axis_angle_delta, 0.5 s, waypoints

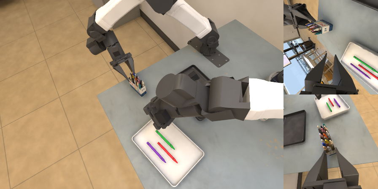R 430 -363 55, 5 73 -69, 100 -7 0, 29. L 432 -191 112, 42 -57 -71, -2 77 -63, 24. Camera 555 2 604, -18 -44 -88, -82 56 -11

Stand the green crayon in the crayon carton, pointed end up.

right position: 0.0 0.0 0.0; gripper: 2.8
left position: 1.2 7.1 -1.7; rotation: -0.01 0.73 0.68 42.4; gripper: 2.3
